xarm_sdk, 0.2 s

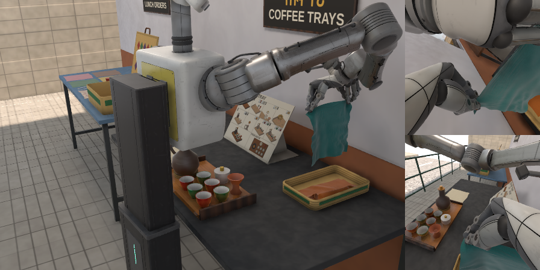R 531 -107 373, -46 6 -89, 12 99 0, 0, tips 18 45 135, 26 52 135, 6 51 136, -11 51 132. L 722 -130 374, 41 -5 -91, 13 99 0, 0, tips 17 -44 135, 25 -54 136, 7 -52 136, -11 -51 131. Base. Camera -575 -1086 828, 50 79 -36, 83 -55 -4
right.set_servo_cartesian([530.9, -107.1, 373.4, 179.7, -27.4, 173.5])
right.set_gripper_position(0)
right.move_thumb(17.6, 45.3, 135.0)
right.move_index(25.9, 52.3, 135.1)
right.move_middle(5.6, 51.3, 135.6)
right.move_ring(-10.9, 51.3, 131.7)
left.set_servo_cartesian([722.3, -129.8, 374.0, 179.7, 24.2, 172.6])
left.set_gripper_position(0)
left.move_thumb(17.3, -44.0, 135.5)
left.move_index(24.9, -53.8, 135.6)
left.move_middle(6.5, -52.1, 136.2)
left.move_ring(-11.2, -51.0, 131.4)
base.move(0.0, 0.0, 0.0)

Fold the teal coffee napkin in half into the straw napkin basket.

right.set_servo_cartesian([529.2, -106.9, 353.4, 179.7, -27.6, 173.4])
right.move_thumb(20.2, 65.1, 127.7)
right.move_index(22.6, 42.9, 131.3)
right.move_middle(5.5, 45.5, 132.6)
right.move_ring(-11.0, 51.1, 131.7)
left.set_servo_cartesian([723.0, -129.0, 353.5, 179.7, 24.0, 172.7])
left.move_thumb(20.0, -66.0, 127.2)
left.move_index(22.0, -42.4, 131.8)
left.move_middle(6.0, -46.4, 133.1)
left.move_ring(-11.2, -51.7, 131.4)
